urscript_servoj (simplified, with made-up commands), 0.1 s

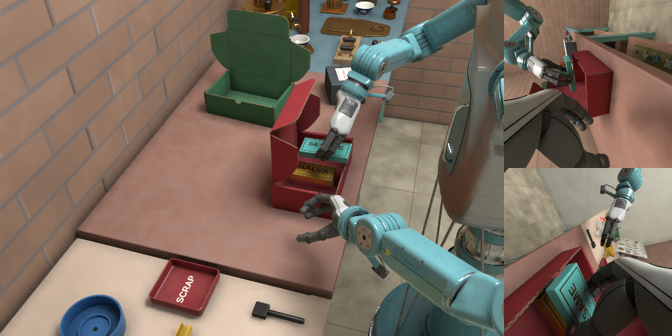R joints 44 32 -63 121 39 -62 -25, 414 -16 109, 43 1 -90, 0 100 1, 54, tips 15 13 125, 21 82 125, 4 82 126. L joints -16 67 -17 129 32 -12 -48, 398 244 101, 80 2 -60, -6 100 -5, 50, tips 15 -14 124, 21 -79 126, 4 -79 125. Torso joints 304. Base. Camera 235 942 849, 28 -72 -64, -94 -33 -5
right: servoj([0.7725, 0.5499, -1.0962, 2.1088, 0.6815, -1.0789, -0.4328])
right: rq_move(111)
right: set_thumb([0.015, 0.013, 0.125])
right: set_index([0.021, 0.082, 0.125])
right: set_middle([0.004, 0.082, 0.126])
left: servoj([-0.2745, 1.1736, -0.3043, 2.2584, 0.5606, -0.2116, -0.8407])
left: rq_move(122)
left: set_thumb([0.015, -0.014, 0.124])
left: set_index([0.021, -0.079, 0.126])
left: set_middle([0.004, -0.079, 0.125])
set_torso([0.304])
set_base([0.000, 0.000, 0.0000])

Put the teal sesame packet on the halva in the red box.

right: servoj([0.7985, 0.4903, -1.1064, 2.0231, 0.6906, -1.0587, -0.4612])
right: rq_move(150)
right: set_thumb([0.016, 0.025, 0.123])
right: set_index([0.021, 0.073, 0.125])
right: set_middle([0.004, 0.078, 0.125])
left: servoj([-0.2763, 1.1724, -0.3030, 2.2605, 0.5591, -0.2126, -0.8410])
left: set_middle([0.004, -0.079, 0.126])
